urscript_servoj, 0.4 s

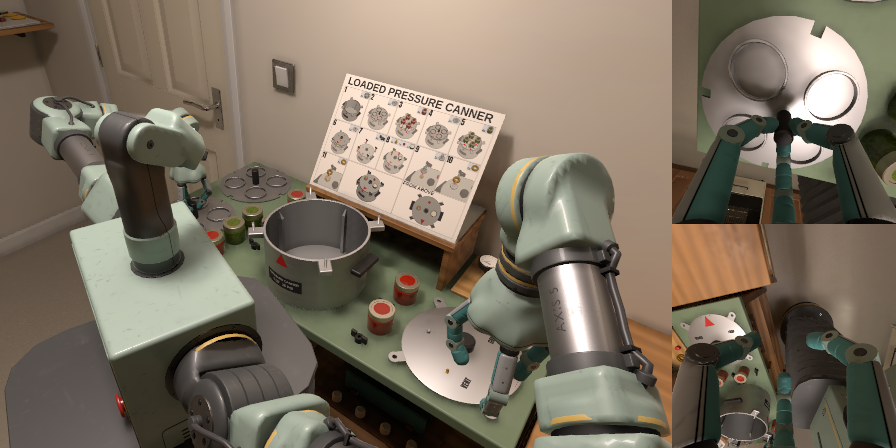R joints 156 65 -113 115 -109 148 14, 294 -351 328, 0 0 -100, -93 36 0, 59, tips 0 -38 146, 32 19 146, -32 19 146. L joints 49 111 -65 107 -106 87 -47, 239 606 46, 0 0 -100, 94 -34 0, 14, tips 0 15 146, 13 -8 146, -13 -8 146. Torso joints 318. Base. Camera -57 -527 771, 47 67 -57, 83 -55 4
servoj([2.7232, 1.1384, -1.9729, 2.0102, -1.9084, 2.5842, 0.2430]) # right
rq_move(149) # right
set_thumb([0.000, -0.038, 0.146]) # right
set_index([0.032, 0.019, 0.146]) # right
set_middle([-0.032, 0.019, 0.146]) # right
servoj([0.8571, 1.9325, -1.1303, 1.8729, -1.8512, 1.5161, -0.8189]) # left
rq_move(229) # left
set_thumb([0.000, 0.015, 0.146]) # left
set_index([0.013, -0.008, 0.146]) # left
set_middle([-0.013, -0.008, 0.146]) # left
set_torso([0.318])
set_base([0.000, 0.000, 0.0000])

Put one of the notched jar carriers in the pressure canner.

servoj([2.7265, 1.1393, -1.9756, 2.0086, -1.9104, 2.5869, 0.2384]) # right
set_index([0.033, 0.019, 0.146]) # right
set_middle([-0.033, 0.019, 0.146]) # right
servoj([0.7970, 1.9891, -0.8904, 1.8633, -1.8478, 1.7330, -0.9179]) # left
rq_move(208) # left
set_thumb([0.000, -0.013, 0.127]) # left
set_index([-0.022, 0.012, 0.115]) # left
set_middle([0.022, 0.012, 0.115]) # left
